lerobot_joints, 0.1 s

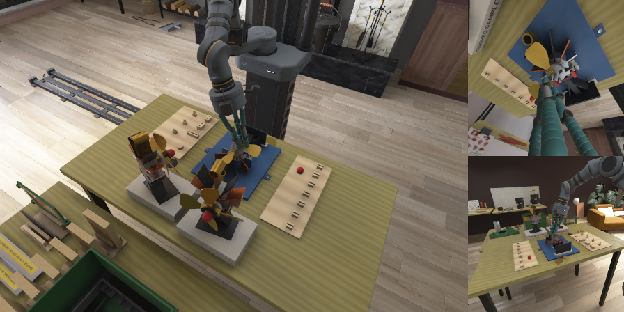R joints 22 -46 39 79 4 65 -5, 599 219 113, 0 34 -94, 0 -94 -34, 15. Torso joints 710. Base. Camera 1177 529 745, -59 -35 -73, -52 85 1
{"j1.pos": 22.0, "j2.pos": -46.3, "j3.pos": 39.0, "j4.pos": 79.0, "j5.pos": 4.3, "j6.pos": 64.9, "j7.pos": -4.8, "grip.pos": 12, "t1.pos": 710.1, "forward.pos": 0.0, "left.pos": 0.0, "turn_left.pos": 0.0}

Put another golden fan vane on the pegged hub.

{"j1.pos": 22.0, "j2.pos": -45.8, "j3.pos": 39.7, "j4.pos": 78.7, "j5.pos": 5.0, "j6.pos": 65.2, "j7.pos": -4.5, "grip.pos": 5, "t1.pos": 710.1, "forward.pos": 0.0, "left.pos": 0.0, "turn_left.pos": 0.0}
